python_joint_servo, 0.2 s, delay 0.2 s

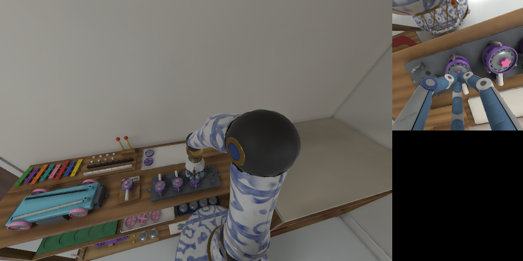R joints -7 6 4 134 0 40 -32, 363 61 871, 0 1 -100, 74 67 1, 0, tips 0 -7 147, 6 3 147, -7 3 147. Torso joints 454. Base. Camera 20 132 1487, 73 -17 -66, -22 -98 0
arm.servo_j([-0.118, 0.110, 0.073, 2.331, 0.006, 0.700, -0.555])
arm.gripper.move(0.000)
arm.move_thumb(0.000, -0.007, 0.147)
arm.move_index(0.006, 0.003, 0.147)
arm.move_middle(-0.007, 0.003, 0.147)
torso.move(0.454)
base.move(0.000, 0.000, 0.000)

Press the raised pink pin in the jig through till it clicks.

arm.servo_j([-0.119, 0.119, 0.073, 2.335, 0.001, 0.694, -0.550])
arm.move_thumb(0.000, -0.008, 0.146)
arm.move_index(0.004, 0.003, 0.146)
arm.move_middle(-0.005, 0.002, 0.146)
torso.move(0.453)
